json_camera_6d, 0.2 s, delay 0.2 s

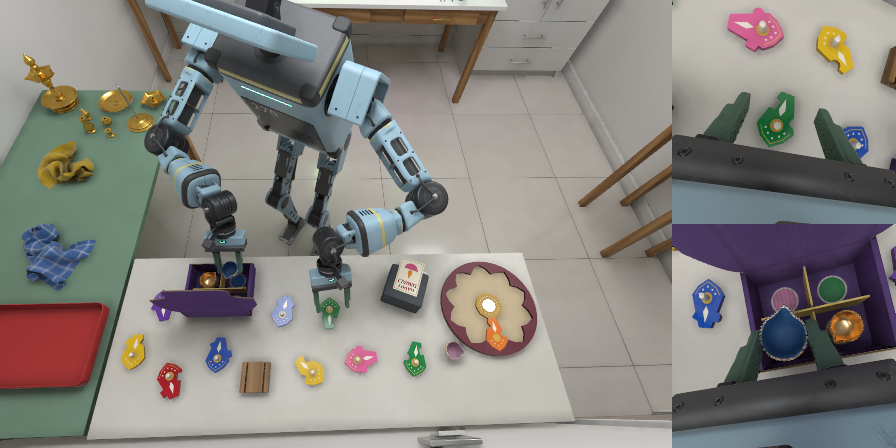R -318 134 1033, -1 89 46, -100 1 -4, 49. L -10 236 1000, 5 89 45, -98 13 -13, 74. Base. Camera 1096, 3 -48 -88
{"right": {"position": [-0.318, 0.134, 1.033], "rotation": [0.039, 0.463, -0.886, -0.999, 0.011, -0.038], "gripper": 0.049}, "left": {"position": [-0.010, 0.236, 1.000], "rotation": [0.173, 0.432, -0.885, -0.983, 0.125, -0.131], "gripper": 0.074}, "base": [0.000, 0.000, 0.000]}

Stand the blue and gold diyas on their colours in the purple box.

{"right": {"position": [-0.317, 0.134, 1.033], "rotation": [0.039, 0.463, -0.885, -0.999, 0.011, -0.038], "gripper": 0.040}, "left": {"position": [0.103, 0.268, 0.996], "rotation": [0.276, 0.412, -0.869, -0.953, 0.236, -0.191], "gripper": 0.074}, "base": [0.000, 0.000, 0.000]}
